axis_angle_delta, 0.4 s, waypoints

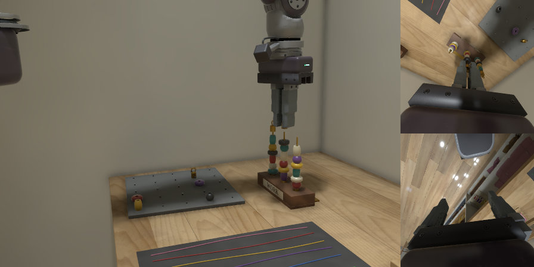R 326 -126 221, 0 0 -100, 0 100 0, 94. L 380 576 154, -1 -1 -100, -94 33 0, 11. Base. Camera 590 -124 291, -49 85 -21, 87 49 -4

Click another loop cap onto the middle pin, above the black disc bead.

right position: 0.0 0.0 0.0; rotation: 0.71 -0.70 0.00 0.1
left position: -0.1 -0.1 -1.1; gripper: 0.0
base: 0.0 0.0 0.0
